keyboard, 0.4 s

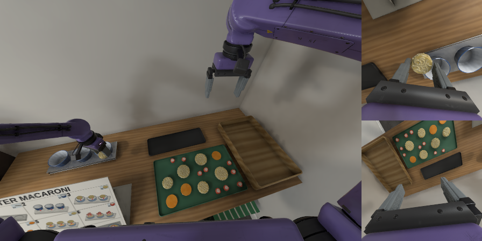R 144 253 345, 0 100 0, -100 0 -4, 94. L -414 594 290, 1 100 0, -97 1 26, 57. Base. Head -2 49. Camera 1531, 0 76 65, 100 0 0

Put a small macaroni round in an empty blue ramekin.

L> a99 f1 s3 x6
